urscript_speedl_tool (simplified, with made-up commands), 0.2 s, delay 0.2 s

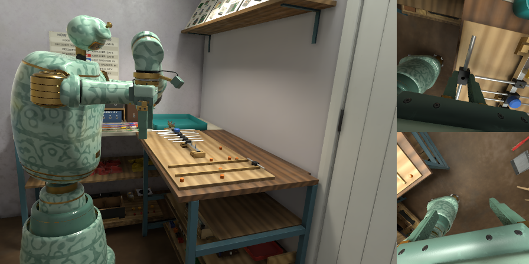R -133 169 723, 0 100 0, 5 0 -100, 110. L -306 325 1621, 1 100 1, 94 -1 33, 21. Base. Camera 440, 1 23 97, 100 -6 0

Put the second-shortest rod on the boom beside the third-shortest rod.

right: speedl(in_tool([0.000, 0.000, 0.000, 0.00, 0.00, 0.00]), a=5)
right: rq_move(0)
left: speedl(in_tool([0.000, 0.002, -0.011, 0.00, 0.00, 0.00]), a=5)
left: rq_move(255)
set_base([0.000, 0.000, 0.00])
